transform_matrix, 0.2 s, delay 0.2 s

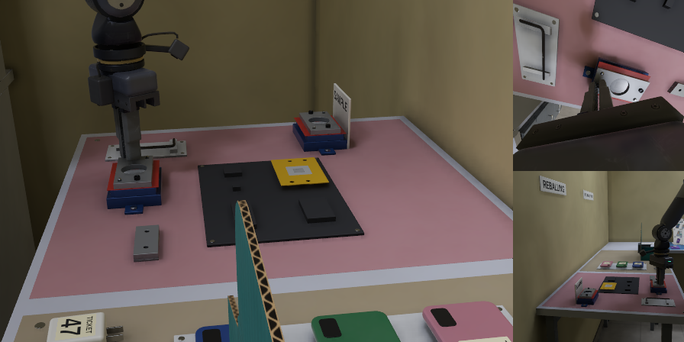R 403 10 50, 1 0 -100, 27 -96 0, 6. Camera 204 -870 368, 38 85 -37, 91 -42 -2
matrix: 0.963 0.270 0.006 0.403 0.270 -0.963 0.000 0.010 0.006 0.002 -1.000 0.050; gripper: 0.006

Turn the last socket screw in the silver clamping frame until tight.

matrix: 0.827 0.562 0.006 0.403 0.562 -0.827 0.001 0.009 0.005 0.003 -1.000 0.050; gripper: 0.016
